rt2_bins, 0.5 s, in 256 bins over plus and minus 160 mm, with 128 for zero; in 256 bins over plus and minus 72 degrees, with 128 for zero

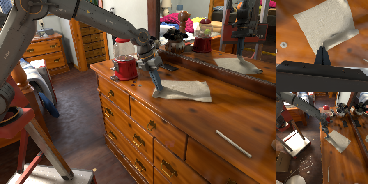R 753 283 882, 34 0 -94, 73 -63 26, 2. Camera 785 -546 1328, -15 86 -49, 99 15 -4

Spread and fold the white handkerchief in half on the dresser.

0 144 192 126 120 131 130 255
